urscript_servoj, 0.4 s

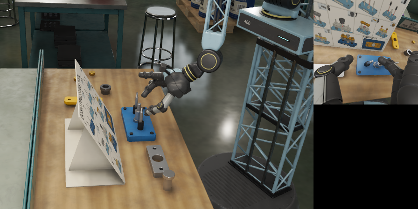R joints -11 51 8 119 66 -46 55, 732 49 169, 57 -44 -69, -41 -88 22, 72, tips 0 -49 175, 30 123 159, 0 46 178, -30 125 157. Torso joints 701. Camera 1528 1165 928, -52 -70 -49, -83 56 9
servoj([-0.1985, 0.8867, 0.1415, 2.0727, 1.1442, -0.8048, 0.9571])
rq_move(135)
set_thumb([0.000, -0.049, 0.175])
set_index([0.030, 0.123, 0.159])
set_middle([0.000, 0.046, 0.178])
set_ring([-0.030, 0.125, 0.157])
set_torso([0.701])

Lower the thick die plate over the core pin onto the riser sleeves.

servoj([-0.1725, 0.8686, 0.1487, 2.0852, 0.9473, -0.6693, 0.8371])
rq_move(134)
set_index([0.030, 0.125, 0.156])
set_middle([0.000, 0.047, 0.178])
